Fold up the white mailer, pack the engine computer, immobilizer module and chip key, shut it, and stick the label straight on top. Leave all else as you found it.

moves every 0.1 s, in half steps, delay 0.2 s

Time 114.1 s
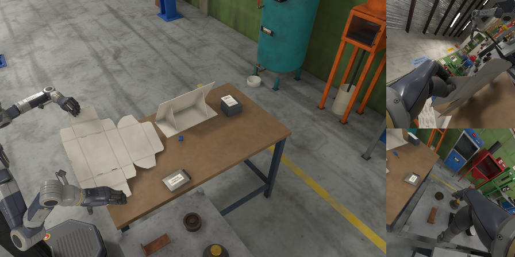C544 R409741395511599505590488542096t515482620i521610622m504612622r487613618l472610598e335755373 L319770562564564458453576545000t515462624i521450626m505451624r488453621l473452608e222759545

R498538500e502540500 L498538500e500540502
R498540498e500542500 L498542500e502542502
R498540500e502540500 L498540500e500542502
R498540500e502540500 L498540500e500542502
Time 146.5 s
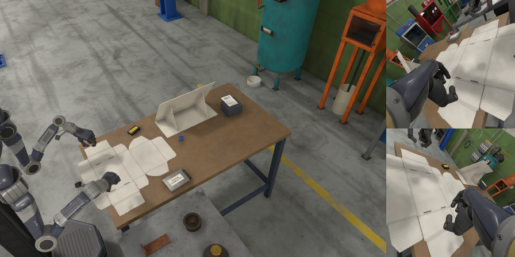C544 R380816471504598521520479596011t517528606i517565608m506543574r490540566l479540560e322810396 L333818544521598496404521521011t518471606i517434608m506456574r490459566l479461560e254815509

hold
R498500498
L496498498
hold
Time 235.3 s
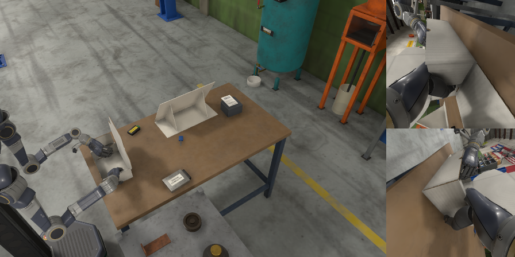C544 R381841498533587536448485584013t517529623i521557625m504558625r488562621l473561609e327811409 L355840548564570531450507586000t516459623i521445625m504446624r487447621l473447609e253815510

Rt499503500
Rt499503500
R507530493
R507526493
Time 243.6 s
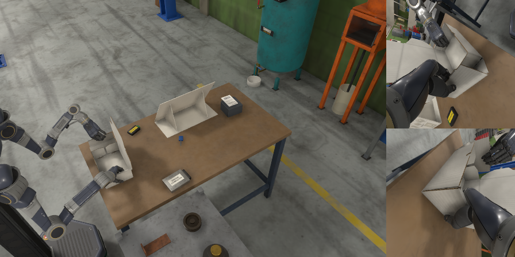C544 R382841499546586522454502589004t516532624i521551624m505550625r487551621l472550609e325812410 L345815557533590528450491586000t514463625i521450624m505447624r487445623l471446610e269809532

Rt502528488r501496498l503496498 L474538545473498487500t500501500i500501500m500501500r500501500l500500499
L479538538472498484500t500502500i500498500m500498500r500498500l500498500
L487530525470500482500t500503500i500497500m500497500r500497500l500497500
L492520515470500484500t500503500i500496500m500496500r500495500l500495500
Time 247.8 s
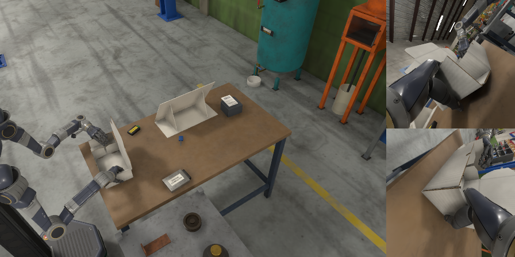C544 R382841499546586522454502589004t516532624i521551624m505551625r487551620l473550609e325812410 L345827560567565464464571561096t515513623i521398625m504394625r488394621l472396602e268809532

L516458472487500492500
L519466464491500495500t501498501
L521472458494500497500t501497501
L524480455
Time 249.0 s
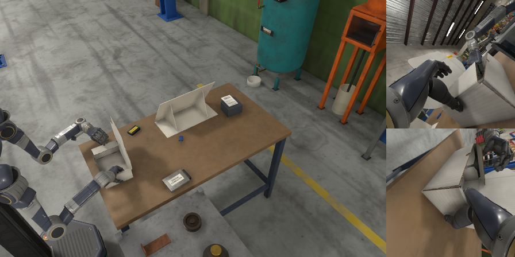C544 R382841499546586522454502589004t516532624i521551624m505551625r487551620l473550609e325812410 L352817547571556457469579552085t514513622i521414625m504414625r488414621l472411609e267811525

L500512498525500513500t501486503i500503500m500502500r499500500l500501500
L503510494528500516500r500505500l501505500
L505508491532500518500r500505500
L505508489532500518500t501495501i500503500m500502500r500504500l500504500
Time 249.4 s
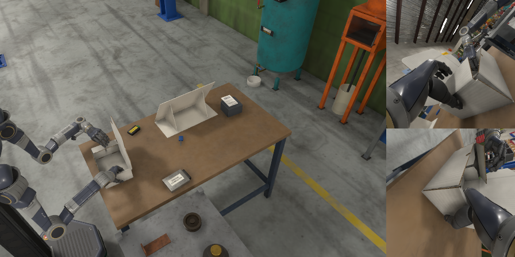C544 R382841499546586522454502589004t516532624i521551624m505551625r487551620l473550609e325812410 L352821548566567466463568563072t514504625i521418625m504415625r487417621l472415610e266811524

L505508489532500518500i500503500m500502500r500503500l500503500
L505512489532500518500t500496500
L503516490532500518500
L505522495530500518500t500495500i500502500m500502500r500501500l500501500
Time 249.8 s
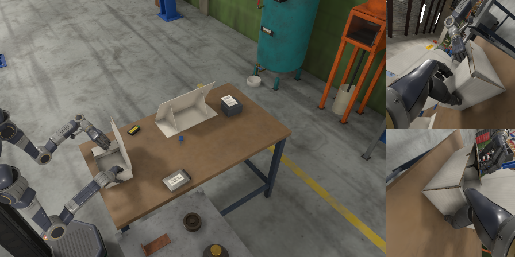C544 R382841499546586522454502589004t516532624i521551624m505551625r487551620l473550609e325812410 L353823546556581485455545577064t515499626i521422625m504419625r488423622l473421610e266812524

L506528499526500517500t501494500i500503499m500503499r500502500l500502500
L508532501522502519500t501498500m500502500
L508536503518502518500i500503500r500502500l500502500
Rm500489493r501496498l502497499 L507542509516500520500
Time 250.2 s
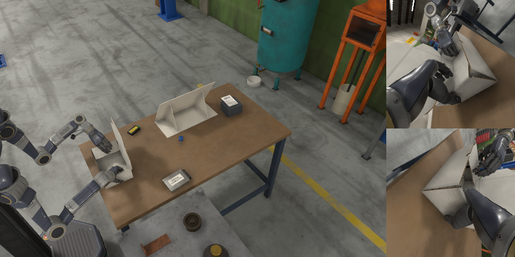C544 R382841499546586522454502589004t516532624i521551624m505551625r487551620l473550609e325812410 L354828546545589503451522585058t515494626i520421625m504422625r488425622l473423610e267811524

L504544515514500520500
L499544522510498515500m500503500
L497552524t500499500
L495556524
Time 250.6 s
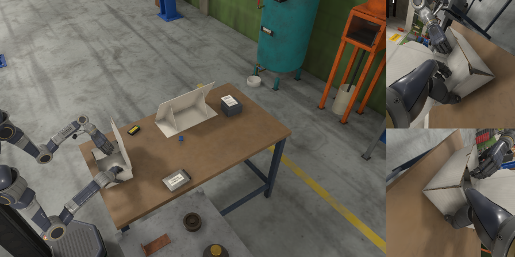C544 R382841499546586522454502589004t516533624i521552624m505551625r487552621l472551609e325811410 L354830546537592509452511587062t515495626i519417625m504418624r488426622l473424610e269810526

L495560524
L495562526
L495562526
R503504506500500500500 L505504505500500502500i501514501l500499500
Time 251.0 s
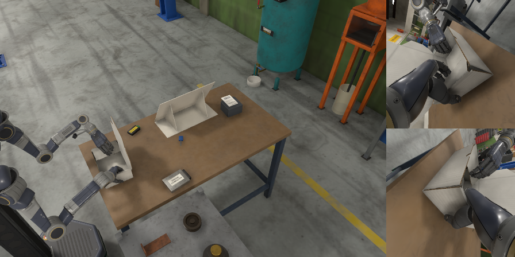C544 R382841499546586522454502589004t516533624i521552624m505552625r487552621l472551609e325811410 L354831547539592508453513587066t515494626i518412624m503413624r488426622l473424610e269810526

Lt500501499i502510501m501506501r500496500l500494500
R503504504 Lt500502499i502500501m501497501r500487500l500487500
Lt500503499i502494500m500491501r500485500l500486499
Li502495500m500492500
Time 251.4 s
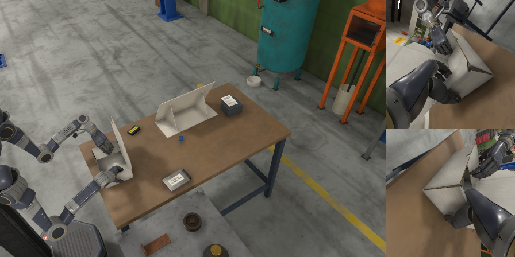C544 R382841499546586522453502588004t516533624i521552624m505551625r487551621l473550609e326812410 L355830548540592505454516587062t515494625i519415625m504418625r487422622l472420610e269811527

L494502499500496498500t500499500i502499500m500498500r500498500l500498499
L484490498493492489500m500501500
L478480499486492482500r500501500
L483472504476496481500i500502501
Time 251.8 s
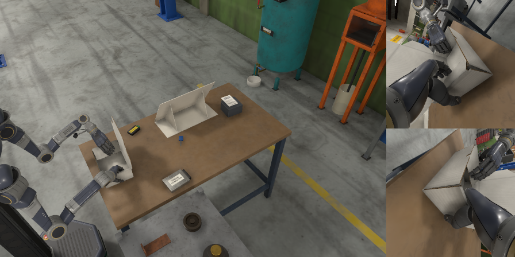C544 R382841499546586522453502588004t516533624i521552624m505551625r487551621l473550609e326812410 L354830548541591506452516586071t515496625i521409625m504410625r487411622l472409608e267811525

L491470507470498482500
L495474507468500482500i500502500
L498480504468500482500t500501500i500503500m500503500r500503500l500503501
L498486502468500482500
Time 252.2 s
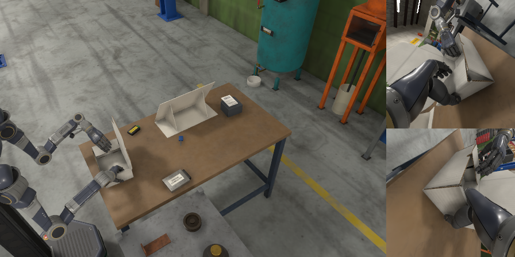C544 R382841499546586522453502588004t517533624i521552624m505551625r487551620l473550609e325811410 L351824549553585491453538580069t515495625i522411626m504411626r487411622l472409608e266812524

L500490498468500482500t500488500i499504500r500504500l500504501
L500494496470500482500t502470497i499512499m500506499
L503498494474500485500t503456491i499520498m500510498
L503502492481500490500t500504500i500497500m500501500r500499500
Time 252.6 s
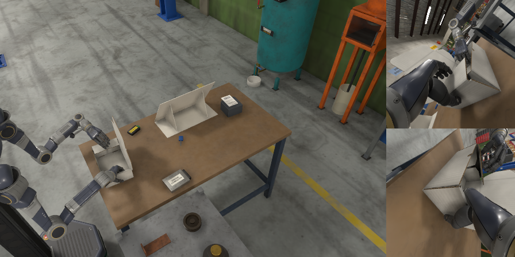C544 R382840499546586522454502589004t517533624i521552624m505551625r488551620l473549609e325811410 L351821548563572472460562567062t515492625i521416626m504414626r487415622l472413609e266812524

L503502488489500495500t501518501m500496501r500499500l500499500
L503504488494500497500t502521501i501489500
Lt503511500i500497500
hold
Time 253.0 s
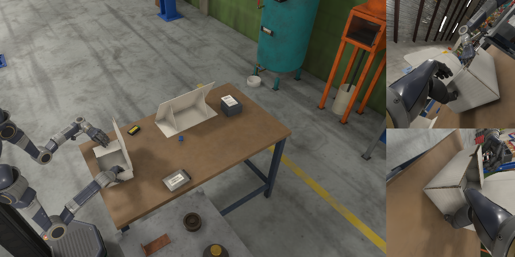C544 R383841499546586523453502588004t517533624i521552624m505551624r488550620l474548608e325812410 L352820547568563464464572559059t513490624i521417626m504417625r487415622l472413610e266812524

Lt503502500
R500500498500500500500 Lt503498500
Ri499496499m500488494l500498499 L500498498t503496500
R498500500 Lt503495501
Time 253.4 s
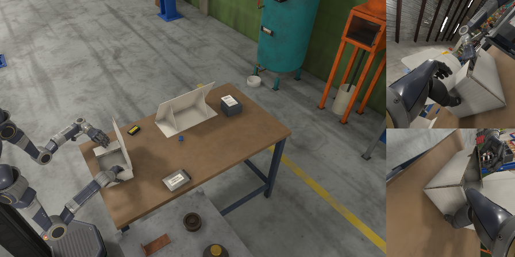C544 R383841499547586522453503588004t517533624i521552624m505551625r488551620l474549609e326811410 L352821547568563464464573559068t514499624i521416626m504416625r487415622l472413610e266812523

Lt502495501
L498500498t502494501
Lt502494500
Lt502494500
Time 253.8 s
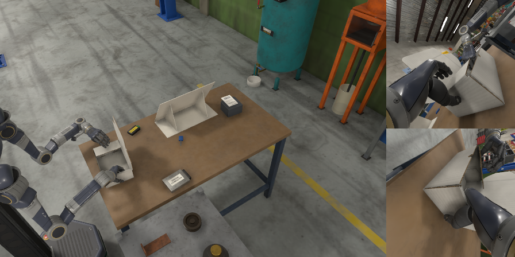C544 R383840499547586522453503588004t517533624i521552625m506551625r488550620l473549608e326811410 L352821547568563464464573559064t515495625i521416626m504416625r487415622l472413610e266812524

L498498498t501495500
L500496498496502498500
Rt501528488m499487492 L500494498t501496500
hold
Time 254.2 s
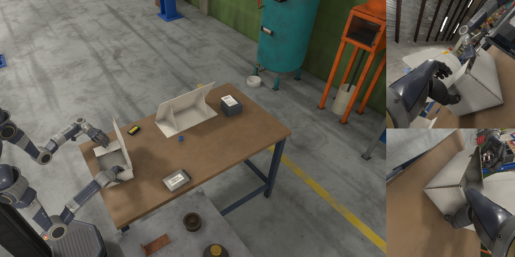C544 R383840499547586522453503588004t517533624i521552625m506551625r488550620l473548608e325811410 L352820547568563463464573559061t515492624i521416626m504416625r487415622l472413610e266812524

Lt502496500
Lt502496500
hold
L500500498504502502500t500499500i500504500m500505500r500505500l500504500
L502504498515506508500t500499500
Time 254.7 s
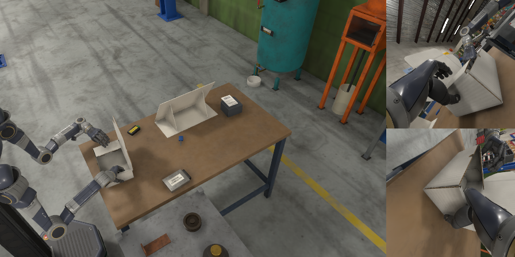C544 R383840499547586522453503588004t517533624i521552625m505551625r488550620l473548608e325811410 L352820547569562462465574558060t515491624i521416626m504416625r487415622l472413610e266812524

L502506496527506513500t500501500i500505500m500505500r500505500l500503499
L503508494530504516500t500495500i500501500m500500499r500504500l500505500
L505508493532500516500t501491500i500501500m500500499l500504500
Rt500529488i500495498l499499500 L507508491532500516500t501490500i500502500m500501500r500503500l500504500
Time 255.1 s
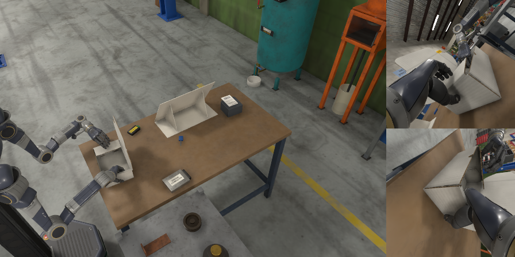C544 R383841499547586522453503588004t517533624i521552625m505551625r488550620l473548608e325811410 L353822547561574471462560570056t515492624i521420626m504421625r488421622l472418609e267811525

L507510491532500516500i500504499m500502500r500503500l500503500
L509512491532500516500i500505499m500503500r500504500l500503500
L507518493530500516500t501493500i500504500m500503500l500503500
Rl500498499 L507522495528502516500t501492499r500502500
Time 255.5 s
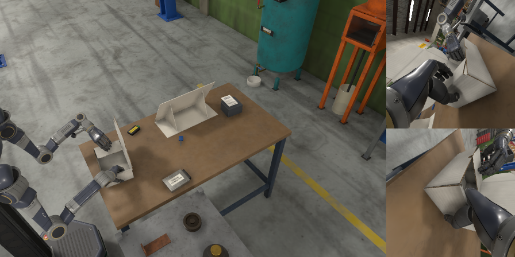C544 R383841499547586522453503588004t517533624i521552625m505551625r488550620l472548608e325811410 L354825546551585491455536582048t515487625i521424625m504422625r488425622l472423609e267811525

L507526495522502517500t501491499i500502500m500502500r500502500l500502500
L506528497516502516500t501489499i500503500m500503500r500503500l500502500
L506530499512502516500t502489499i500504500m500503500l500502500
L508526503508500515500t502488499i500505500m500503500r500503500l501502500
